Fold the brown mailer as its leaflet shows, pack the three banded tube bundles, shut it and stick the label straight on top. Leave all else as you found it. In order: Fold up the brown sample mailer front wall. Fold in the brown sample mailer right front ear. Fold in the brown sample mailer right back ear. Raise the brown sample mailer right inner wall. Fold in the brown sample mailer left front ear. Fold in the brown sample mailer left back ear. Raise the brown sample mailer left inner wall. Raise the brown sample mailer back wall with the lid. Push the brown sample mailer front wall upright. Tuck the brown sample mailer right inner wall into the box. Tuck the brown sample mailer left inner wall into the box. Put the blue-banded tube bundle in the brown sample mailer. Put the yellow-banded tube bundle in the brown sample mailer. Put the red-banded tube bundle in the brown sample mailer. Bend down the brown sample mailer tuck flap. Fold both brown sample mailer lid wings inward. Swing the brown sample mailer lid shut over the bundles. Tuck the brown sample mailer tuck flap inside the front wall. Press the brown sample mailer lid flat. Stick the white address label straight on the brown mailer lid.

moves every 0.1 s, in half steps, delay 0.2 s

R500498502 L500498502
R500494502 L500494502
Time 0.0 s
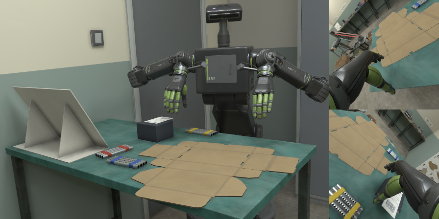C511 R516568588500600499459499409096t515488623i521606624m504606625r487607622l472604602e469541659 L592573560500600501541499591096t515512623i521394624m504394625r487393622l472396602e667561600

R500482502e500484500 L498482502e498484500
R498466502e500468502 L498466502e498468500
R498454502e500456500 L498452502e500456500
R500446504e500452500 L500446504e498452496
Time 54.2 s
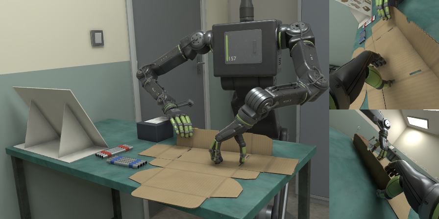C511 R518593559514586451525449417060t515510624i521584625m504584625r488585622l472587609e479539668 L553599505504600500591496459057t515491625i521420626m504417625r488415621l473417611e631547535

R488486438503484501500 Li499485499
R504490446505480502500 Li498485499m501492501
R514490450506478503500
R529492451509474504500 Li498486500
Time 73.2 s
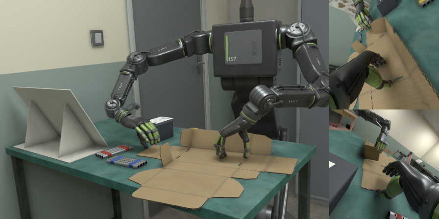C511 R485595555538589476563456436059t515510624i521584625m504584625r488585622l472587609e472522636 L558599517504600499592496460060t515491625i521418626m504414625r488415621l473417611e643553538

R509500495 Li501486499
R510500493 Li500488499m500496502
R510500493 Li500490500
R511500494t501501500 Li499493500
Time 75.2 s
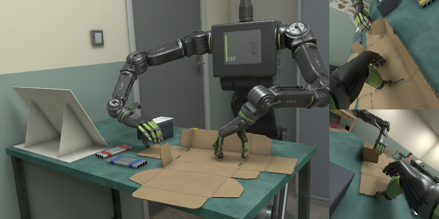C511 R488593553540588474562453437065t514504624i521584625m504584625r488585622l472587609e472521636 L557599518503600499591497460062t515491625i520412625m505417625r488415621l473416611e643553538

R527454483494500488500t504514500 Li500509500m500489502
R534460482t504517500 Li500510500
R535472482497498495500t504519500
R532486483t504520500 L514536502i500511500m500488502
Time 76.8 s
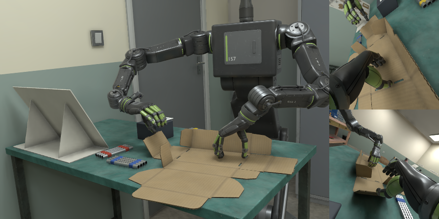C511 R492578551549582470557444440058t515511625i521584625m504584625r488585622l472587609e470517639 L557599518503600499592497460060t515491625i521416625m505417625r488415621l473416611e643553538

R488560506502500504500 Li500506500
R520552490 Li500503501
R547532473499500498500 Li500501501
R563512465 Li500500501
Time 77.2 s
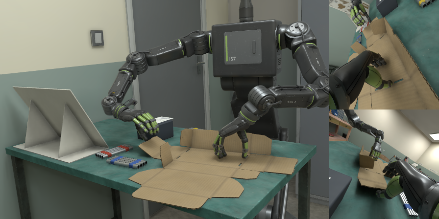C511 R485588555547583470558446439061t514508625i521584625m504584625r488585622l472587609e472522637 L557599518503600499592497460057t515491625i522424625m504416625r488415621l473416611e643553538

R565502464499500498500e504500482 Li500498501
R552482471500500500500 Li500497501
R536458479504500507500t501501500 L512538501i500496501
R531446482507500514500 Li500495501
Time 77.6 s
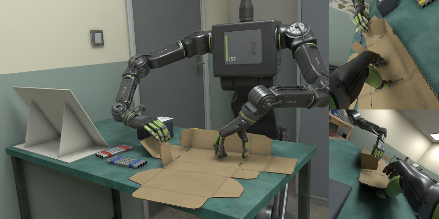C511 R497592549548582470557444440061t514509625i521584625m504584625r488585622l472587609e473525633 L558599518503600499591497460057t515491625i521423625m504415625r488415621l473416611e643553538

R538446478511500521500t502505500 Li500493501
R547454473516500526500 Li500492500
R552460471517500529500t502506500 Li500491500
R556470469517500529500t502506500 Li500490500m499489503
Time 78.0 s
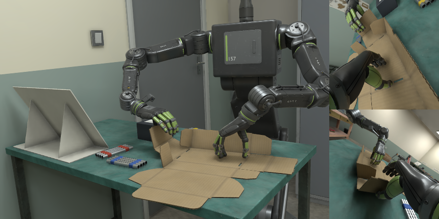C511 R504583544540588474562454437064t514505624i521584625m504584625r488585622l472587609e471515633 L558599518503600499591497460058t515491625i521422625m504415625r488415621l473416611e643553538

R559480467516500530500t502506500 Li500490500m499490503
R559488467515500528500 L508536503i500489500m499491503
R557496466516500526500t502504500 Li500488500
R555504467512500523500 Lm499492503
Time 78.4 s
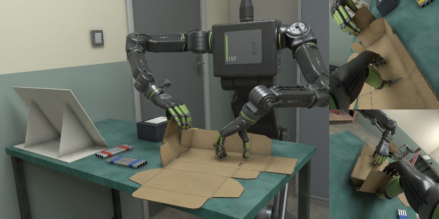C511 R515576538519597486570477433060t515509624i521584625m504584625r488585622l472587609e473498622 L558599518503600499591497460059t515491625i521420625m504413625r488415621l473416611e643553538

R553508468509500518500 Li500490500m499493503
R547512473506500511500
R538512478 Lm499494504
R522510486 Lm499495504l500501500
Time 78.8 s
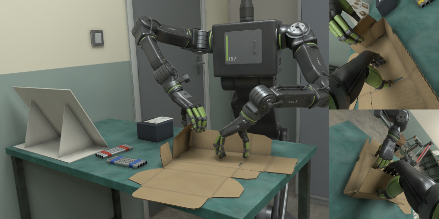C511 R527577532502600495573495431060t515509624i521584625m504584625r488585622l473587609e486484604 L558599517503600499591497459062t515491625i521416625m504413625r488415621l473416611e643553538

R508506494 Ll500497499
Li499500500m499494503
Rt501506500 Li500506500l499495498
Li500507500
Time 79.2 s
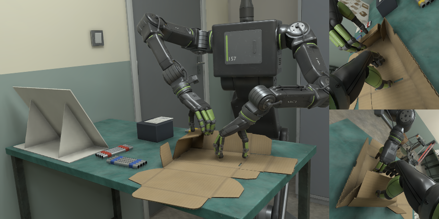C511 R533578529500600496573498431061t515508624i521584625m504584625r488585622l473587609e491483598 L558599518503600499591497459065t515491625i521408625m504415625r488415621l474418611e643553538

Rt501506500 Li500508500
R489496506t501507501 Li500507501
R470488516498500496500 Li500507501
R450480526
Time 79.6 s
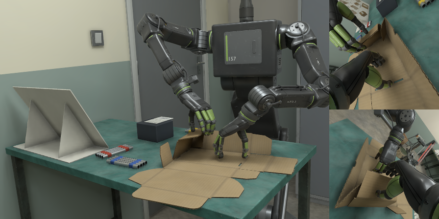C511 R533578529500600496573498431061t515508624i521584625m504584625r488585622l473587609e491483598 L557599518503600499591497460062t515491625i521412625m504416625r488415621l473416611e643553538

R437476535497500495500t500502500 Li500508500
R429474537496500493500t499500500
R430474539495500491500t499498499e447526584 Li500509500
R433466537495500491500t499496499e450534587 Lm500492503
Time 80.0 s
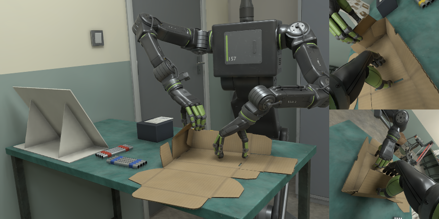C511 R523574534502600495572495431055t516514625i521584625m504584625r488585622l473587609e483482608 L557599518503600499591497460062t515491625i521413626m504416625r488415621l473416611e643553538

R440456531498500492500t499496500e463528580 Li500509500m500491503
R451452523497500495500e476516562
R470456516e486506543 Li500509500
R482462509e492504524 Lm500490503
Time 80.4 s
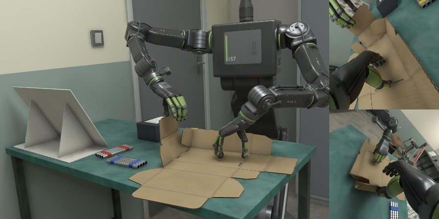C511 R508566542508599491572488431058t515511624i521584625m504584625r488585622l473587609e473488626 L557599518503600499591497460061t515491625i521414625m504417625r488415621l473416611e643553538

R489472506e497498515 Li500509499
R492484502
Lm499490503
R501498497 Li500500501
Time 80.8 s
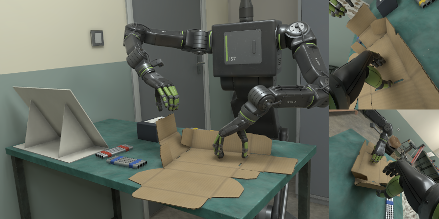C511 R503558545509599491572487432060t515510625i521584625m504584625r488585622l473587609e471489634 L557599518503600499592497460060t515491625i521416625m504416625r488415621l473416611e643553538

L512536501i500494501
Li500493501
R503500496 Li500491500
R506498490497500499500 Li500490500
R513494477491498496500 Li500489500
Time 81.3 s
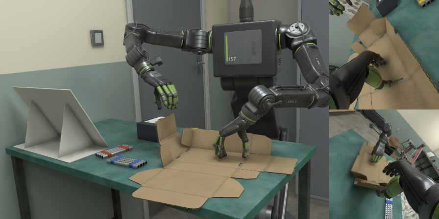C511 R502557546509599491572487432060t515510625i521584625m504584625r488585622l473587609e471488634 L558599518503600499591497460058t515491625i521423625m504414625r488415621l473416611e643553538

R522490464484498495500e502508483 Li500491501
R531486450478498493500e504508478 Lm499493504
R537480438473498491500e504518473 Li500493500
R541476427468502490500e506522468 Lm499494503
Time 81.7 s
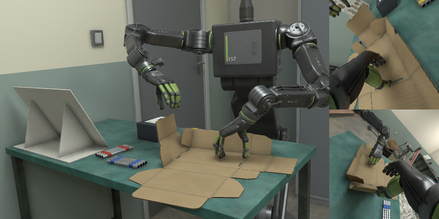C511 R505556541512598484572481433060t515510625i521584625m504584625r488585622l473587609e471489632 L558599518503600499591497460061t515491625i521417625m504414625r488415621l473416611e643553538

R541474418465506489500e508524467
R542472413463510490500e509534461 Li500499500m499494503
R539474410464514492500e512542458
R533478408465520493500e516544458 Li500501500e491504505
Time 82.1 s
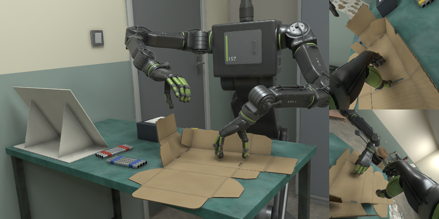C511 R514551525518591462569461439060t515510625i521584625m504584625r488585622l473587609e473493625 L558599518503600499591497459063t515491625i521411625m504415625r488415621l473416611e643553538

R526486412470528495500e519550454 Li500502500
R518500418479534495500e521558458
R514518427489536497500e526568459 Li500503500
R510542441502536499500e532574461 Li500504500
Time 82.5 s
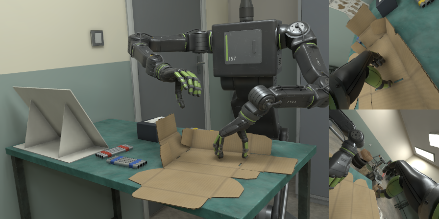C511 R522545504515577438558443442060t515510625i521584625m504584625r488585622l473587609e476502615 L557599518503600499591497459062t515491625i521412625m504416625r488415621l473416611e643553538

R511566460516534501500e535576464
R510578481529530503500e535572473 Li501505501
R499576498536524508500e532560479
R473558509537516515500e521538489 Li501506501
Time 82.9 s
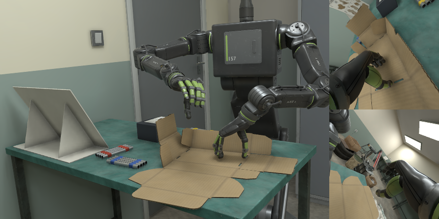C511 R523554491499578437540443428060t515510625i521584625m504584625r488585622l473587609e483517606 L557599518503600499591497459062t515491625i521413625m504416625r488415621l473416611e643553539

R452536520537506519500e510520497 Lm499492503l499497499
R449522529538498516500e504508498 Li500507500m499492503
R462516535539490514500e503506501
R475514542537482510500e502504499 Li500508500
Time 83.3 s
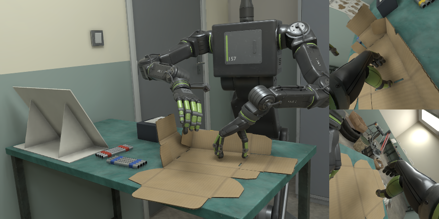C511 R518567494485591462533469411060t515510625i521584625m504584625r488585622l473587609e488526603 L557599518503600499591497460062t515491625i521413626m504416625r488415621l473416611e643553538

R487508545534474505500e502502499 Lm499491503
R496502545530470498500e502502499 Li500508500
R504496543526466493500e502502499 Li500509500m499490503
R510492540520464492500e502502499
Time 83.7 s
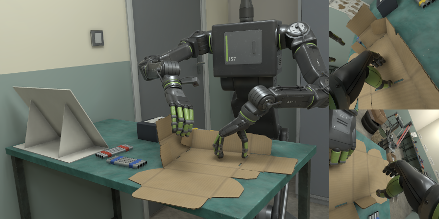C511 R511571504481597486546496411060t515510625i521584625m504584625r488585622l473587609e488527603 L557599518503600499591497460061t515491625i521413626m504416625r488415621l473416611e643553538

R512488536515464490500e502502499
R512486532511468490500e502502499 Li500509500
R512486528508472489500e502502499
R512486523506474490500e503502496 Li500509499m498489502
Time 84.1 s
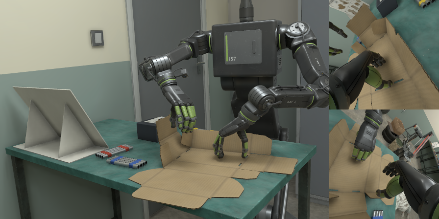C511 R514569514489599498568506427060t515510625i521584625m504584625r488585622l473587609e488528603 L557599518503600499591497460061t515491625i521414626m504416625r488415621l473416611e643553538

R509488518504478491500 Li500510499
R506490511502486495500
R503494505501492497500
R501496502 Li500507500m499489503
